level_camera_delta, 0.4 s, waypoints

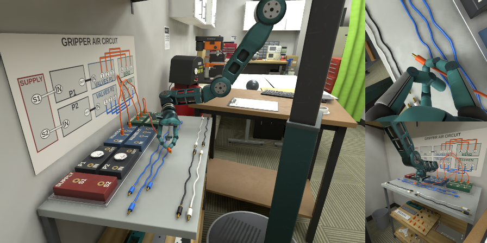R -63 445 849, -3 88 -48, -29 45 84, 15, tips 0 30 105, 6 4 149, -9 5 150. Base. Camera 1350, 0 36 93, 100 0 0

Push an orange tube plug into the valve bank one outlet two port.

R451455539533485533499t500500500i483490487m513493492 B500500500
